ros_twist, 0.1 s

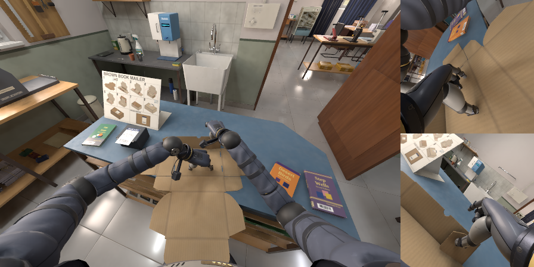R 625 -48 78, 41 13 -90, 86 27 43, 56, tips 15 -2 124, 15 96 126, 7 43 75, -10 40 66, -21 39 60. L 450 -7 16, 15 -1 -99, 0 100 -1, 57, tips 13 3 124, 14 -94 126, 6 -44 73, -10 -41 65, -21 -39 58. Base. Head 0 46. Camera 127 0 590, 70 0 -72, 0 -100 0

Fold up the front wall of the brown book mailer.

right_twist: {linear: {x: 0.000, y: 0.000, z: 0.000}, angular: {x: 0.00, y: 0.00, z: 0.00}}
right_gripper: {position: 0.056}
right_thumb: {thumb_x: 0.000, thumb_y: 0.000, thumb_z: 0.000}
right_index: {index_x: 0.000, index_y: 0.000, index_z: 0.000}
right_middle: {middle_x: 0.000, middle_y: 0.000, middle_z: 0.000}
right_ring: {ring_x: 0.000, ring_y: 0.000, ring_z: 0.000}
right_little: {little_x: 0.000, little_y: 0.000, little_z: 0.000}
left_twist: {linear: {x: 0.000, y: 0.000, z: 0.000}, angular: {x: 0.00, y: 0.00, z: 0.00}}
left_gripper: {position: 0.055}
left_thumb: {thumb_x: 0.000, thumb_y: 0.000, thumb_z: 0.000}
left_index: {index_x: 0.000, index_y: 0.000, index_z: 0.000}
left_middle: {middle_x: 0.000, middle_y: 0.000, middle_z: 0.000}
left_ring: {ring_x: 0.000, ring_y: 0.000, ring_z: 0.000}
left_little: {little_x: 0.000, little_y: 0.000, little_z: 0.000}
cmd_vel: {linear: {x: 0.000, y: 0.000}, angular: {z: 0.00}}
head: {pan: 0.00, tilt: 0.00}
